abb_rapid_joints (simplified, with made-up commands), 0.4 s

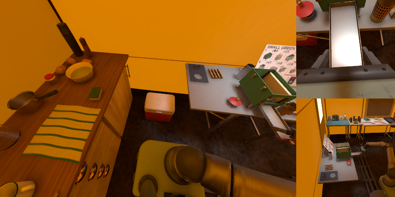R joints 109 63 54 77 -10 48 -75, 297 -608 75, 63 3 -78, 4 -100 0, 87. Torso joints 387. Base. Camera 4 159 667, 56 8 -82, 13 -99 0
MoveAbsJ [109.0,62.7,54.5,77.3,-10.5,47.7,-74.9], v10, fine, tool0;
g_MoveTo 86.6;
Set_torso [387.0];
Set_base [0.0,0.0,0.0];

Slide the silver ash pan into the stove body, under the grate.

MoveAbsJ [107.4,62.9,54.3,76.4,-10.3,47.2,-74.1], v30, fine, tool0;
g_MoveTo 76.6;
Set_base [0.0,-0.2,0.0];
